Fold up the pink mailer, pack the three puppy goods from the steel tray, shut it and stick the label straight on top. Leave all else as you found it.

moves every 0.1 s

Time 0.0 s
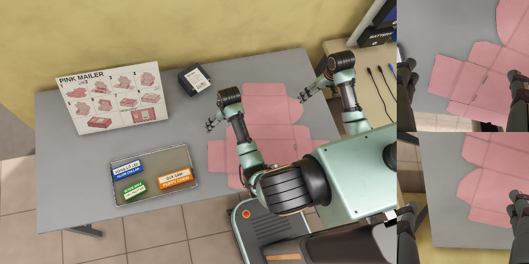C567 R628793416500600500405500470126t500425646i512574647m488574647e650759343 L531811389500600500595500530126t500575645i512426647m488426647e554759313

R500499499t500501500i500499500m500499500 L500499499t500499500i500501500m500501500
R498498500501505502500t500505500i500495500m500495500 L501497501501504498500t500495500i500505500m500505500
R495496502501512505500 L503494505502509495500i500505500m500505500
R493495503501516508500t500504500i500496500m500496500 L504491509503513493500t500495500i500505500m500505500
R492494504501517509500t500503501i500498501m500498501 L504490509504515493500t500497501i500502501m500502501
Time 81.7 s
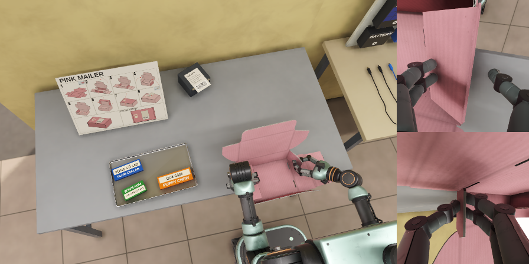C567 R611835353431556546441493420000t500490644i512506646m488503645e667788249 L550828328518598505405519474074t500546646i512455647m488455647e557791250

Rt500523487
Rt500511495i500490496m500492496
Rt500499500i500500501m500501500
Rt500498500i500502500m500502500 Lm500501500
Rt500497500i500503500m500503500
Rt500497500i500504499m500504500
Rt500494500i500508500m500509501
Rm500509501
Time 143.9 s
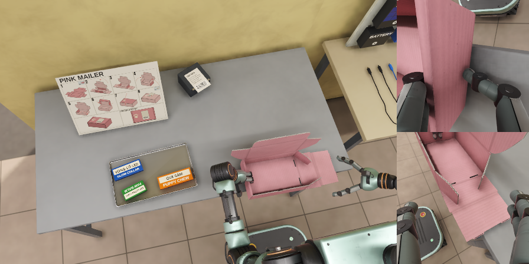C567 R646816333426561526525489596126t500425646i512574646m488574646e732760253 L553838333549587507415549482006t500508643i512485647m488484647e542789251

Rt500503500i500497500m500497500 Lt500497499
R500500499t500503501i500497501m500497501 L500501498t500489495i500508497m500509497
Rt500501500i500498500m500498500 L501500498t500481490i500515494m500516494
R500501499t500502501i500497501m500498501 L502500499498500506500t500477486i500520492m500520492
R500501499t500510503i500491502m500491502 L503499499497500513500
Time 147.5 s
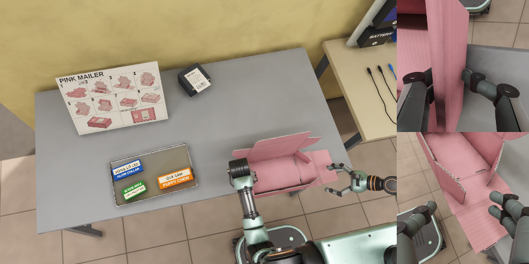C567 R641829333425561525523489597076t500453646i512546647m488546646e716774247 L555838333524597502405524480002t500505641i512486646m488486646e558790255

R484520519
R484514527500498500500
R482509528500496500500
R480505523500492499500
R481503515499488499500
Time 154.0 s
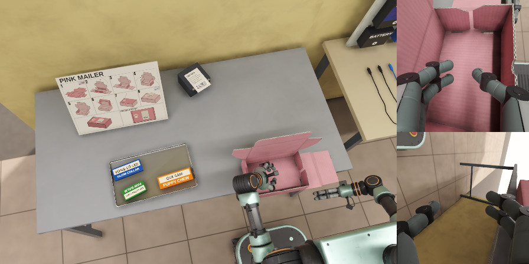C567 R641867323413549491453413484067t500458645i512541647m488541646e696787266 L581825336561573532527519406026t500522645i512479646m488479646e564790241

R491510510 L511544505
L507538503
L504528501
L502518500
L500509500
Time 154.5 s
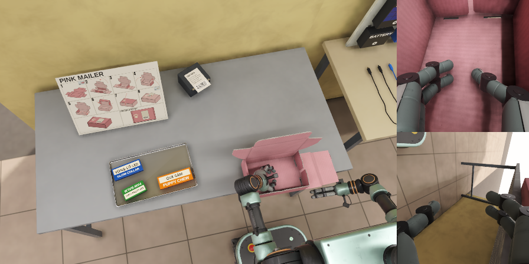C567 R640868324414550491452414484067t500458645i512541647m488541646e692788270 L584839338561572533527519406025t500521644i512478646m488479646e566790242

hold
Lt500503502
Lt500500501i500503500m500503500
Lt500496500i500505499m500505499
R500500501
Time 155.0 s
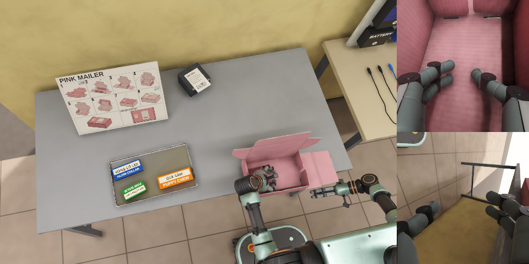C567 R640868324414550491452414484067t500458645i512541647m488541646e692788270 L584839338561572533527519406023t500520644i512481646m488479646e566790242

R501500501
R501500502 Lt500499500i500501500m500503499
R500500501 L499507498t500501501i500499500m500501500
Lt500502502i500498501m500500501
Lt500503502i500497501
R498499503 Lt500504502m500499501
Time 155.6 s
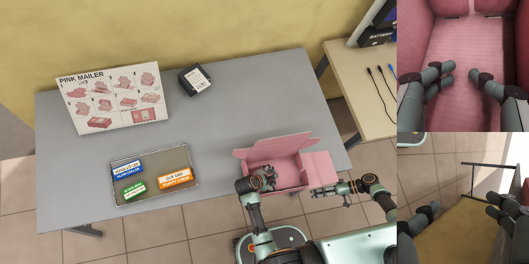C567 R641869325414550491452414484067t500458645i512541647m488541646e693788270 L584839338561572533527520406019t500517644i512481646m488480646e566790242

R495499517
R493498530
R498489527 Li500499500
R506480515 Lt500505502
R511471505500500498500
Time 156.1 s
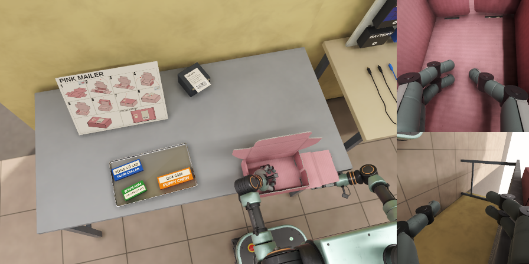C567 R640865335414550491452414484067t500458645i512541647m488541646e692788277 L584839338561572533527520406020t500517644i512480646m488481645e566790242

R510466502
R505463501500500497500
R501463500501500496500t500499500i500501500m500502500
R498460500501501495500
R495457500501501495500t500498500i500502500m500504500
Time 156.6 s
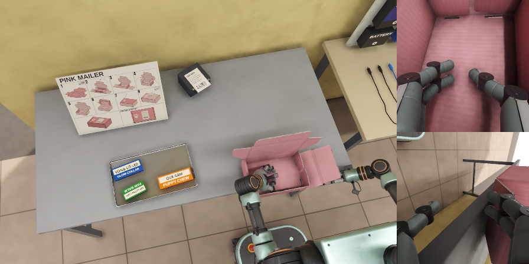C567 R643846335417556492446417484067t500457645i512541647m488540646e703785267 L584839338561572533527520406020t500517644i512480646m488480645e566790242

R494456501501500493500t500498500i500502500m500505500
R493456503501499492500
R489459509502499491500m500505500
R484462514502500491500
R478468516501500491500
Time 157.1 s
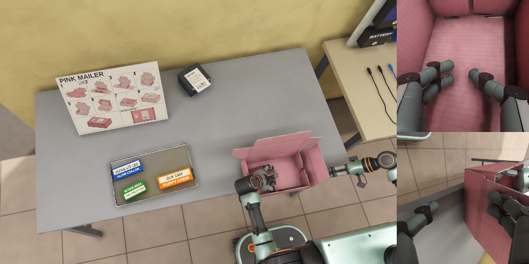C567 R639825338427568493434427482071t500456645i512543646m488544647e706783267 L584839338561572533527520406020t500517644i512480646m488480646e566790242

R474473517501500491500t500501500i500499500m500501500
R467478516502500492500t500504500i500497500m500497500
R462484514502499493500t500509500i500493500m500493500
R459494508501499494500t500516498i500488499m500487499
R461506502501500496500t500517497i500487498m500487498
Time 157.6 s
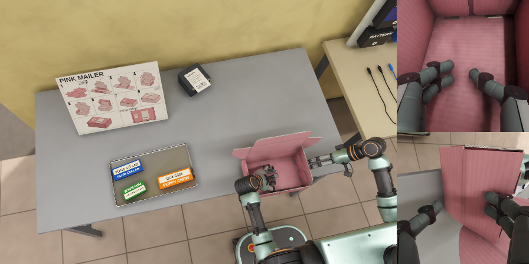C567 R622815345437577495425437479056t500464645i512536646m488537646e678790274 L584839338561572533527520406020t500517644i512480646m488480645e566790242

R468520498503501498500t500496500i500502500m500501500
R477531497505500500500t500493501i500506501m500504501
R488533500508500501500t500492502i500508503
R496527504511500502500i500506502m500501501
R500516504
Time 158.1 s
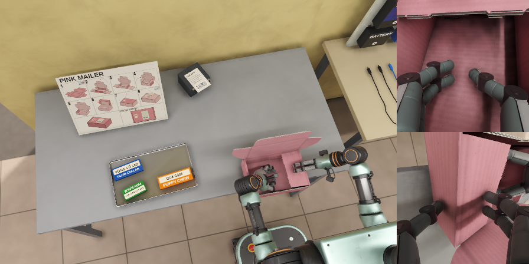C567 R612828346436577503425439473057t500463645i512539647m488536646e665790266 L584839338561572533527520406020t500517644i512480646m488480646e566790242

R500507502503501500500
Ri500498500
Ri500497500
Ri500496500
R500501500500500499500i500499500
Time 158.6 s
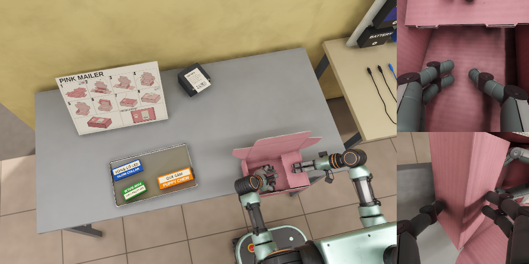C567 R612829346436577506425440472058t500463646i512540647m488536647e665790265 L584839338561572533527520406020t500517644i512480646m488480646e566790242

R500505498497500497500t500506499i500496499m500495499
R501509495494500495500i500495499 L499505498
R502510494493501494500t500506499m500495499 L497494498
R502509495493501494500t500504500i500494500m500495500 L494480497
R503508496492500495500m500495500 L491464495t500504501i500499500m500499501
